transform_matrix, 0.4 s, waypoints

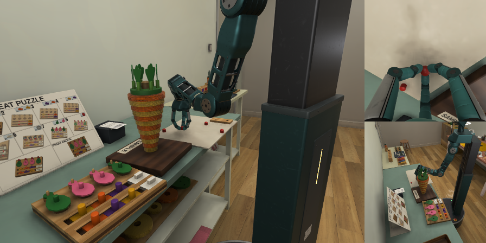R 486 -103 809, 0 0 -100, -56 83 0, 13, tips 0 -15 152, 12 7 152, -12 7 152. Base. Camera -342 603 1185, 72 -62 -30, -66 -75 -3
matrix: -0.827 -0.563 -0.003 0.486 -0.563 0.827 0.002 -0.103 0.002 0.003 -1.000 0.809; gripper: 0.013; thumb: 0.000 -0.015 0.152; index: 0.012 0.007 0.152; middle: -0.012 0.007 0.152
base: 0.000 0.000 0.000

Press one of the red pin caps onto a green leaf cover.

matrix: -0.767 -0.642 0.001 0.430 -0.642 0.767 0.000 -0.065 -0.001 -0.001 -1.000 0.854; gripper: 0.015; thumb: 0.000 0.009 0.138; index: -0.017 -0.010 0.129; middle: 0.017 -0.010 0.129
